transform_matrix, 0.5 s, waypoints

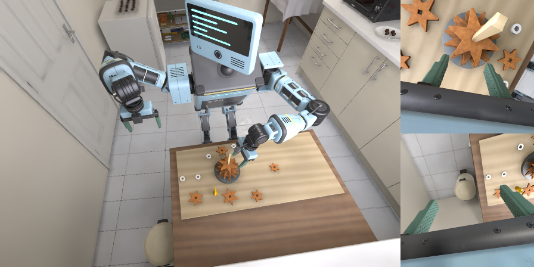R 392 -407 1152, 0 0 -100, 0 100 0, 110. L 479 -5 889, 6 -34 -94, -98 -18 1, 63. Base. Camera 899 -219 1769, -57 4 -82, 14 99 -5
right matrix: -1.000 0.000 0.000 0.392 0.000 1.000 0.000 -0.407 0.000 0.000 -1.000 1.152; gripper: 0.110
left matrix: 0.173 -0.983 0.056 0.479 -0.923 -0.182 -0.339 -0.005 0.344 0.007 -0.939 0.889; gripper: 0.063
base: 0.000 0.000 0.000

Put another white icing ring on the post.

right matrix: -1.000 0.000 0.001 0.392 0.000 1.000 0.000 -0.407 -0.001 0.000 -1.000 1.152
left matrix: -0.044 -0.998 -0.034 0.398 -0.885 0.055 -0.463 0.019 0.464 0.010 -0.886 0.890; gripper: 0.042
